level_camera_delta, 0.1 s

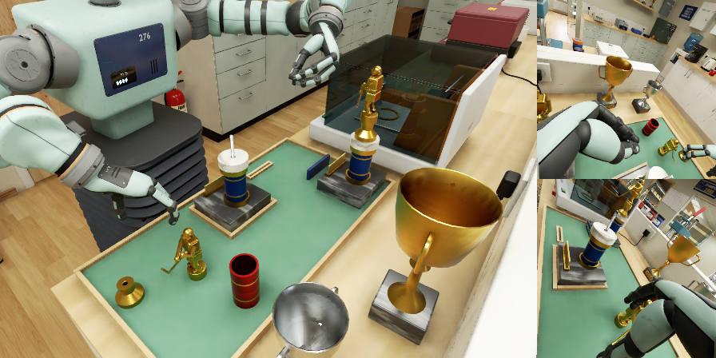R -200 374 403, 3 99 12, 100 -3 -4, 72, tips 13 -3 105, 18 81 106, 4 82 106. L 48 208 576, -75 48 -45, -63 -33 71, 0, tips 12 -34 104, 18 -42 105, 3 -40 105. Camera 1351, 0 60 80, 100 1 0

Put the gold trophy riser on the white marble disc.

R479520460493496502501t500500500i500500500m500500500 L500500500t501496499i500503499m500501500
